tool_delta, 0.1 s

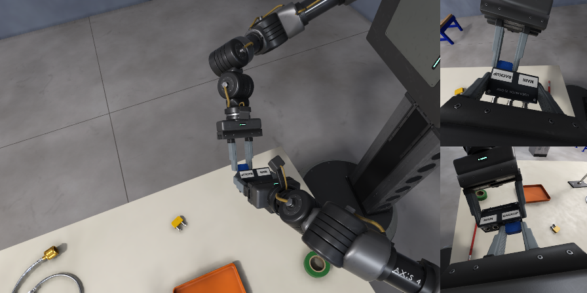R 18 637 370, 4 60 -80, -92 -29 -26, 31. L 49 649 337, -38 61 70, 92 28 26, 90. Camera 787, -5 83 56, 100 6 0

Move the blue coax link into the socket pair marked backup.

R498500498500500500469 L499500499501500499490
